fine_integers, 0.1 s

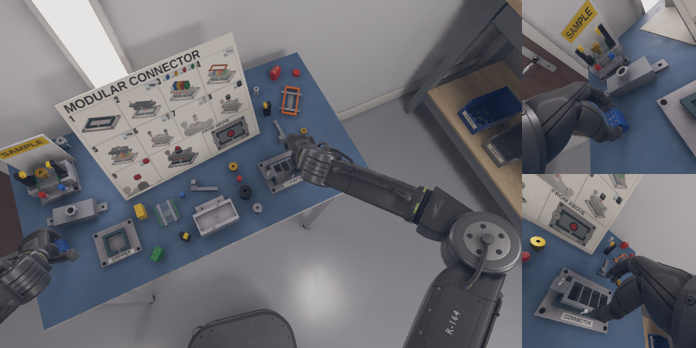R 601 -249 940, 1 -1 -100, 100 -2 1, 57, tips 13 4 105, 20 74 105, 5 74 105, -8 34 51, -18 34 46. L 511 366 885, 0 1 -100, -92 -39 0, 32, tips 13 -17 104, 20 -61 106, 5 -61 105, -8 -34 56, -18 -33 50. Base. Camera 299 -64 1711, 33 -11 -94, -22 -97 4
60112,-24922,93969,22360,21917,-30,5743,1298,398,10475,2001,7400,10545,513,7404,10544,-846,3397,5076,-1843,3385,4600,51126,36622,88519,-26178,17258,81,3211,1290,-1650,10448,1958,-6110,10552,522,-6132,10536,-842,-3365,5567,-1790,-3288,5025,0,0,0

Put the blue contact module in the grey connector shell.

60337,-25090,96402,24448,19571,-61,5018,1298,798,10475,2001,7064,10546,513,6904,10544,-851,3355,5557,-1759,3234,4975,51089,36625,88474,-26182,17257,77,1633,1293,-1935,10443,1957,-5910,10552,522,-6032,10536,-847,-3372,5592,-1799,-3226,5000,3,-1,-1
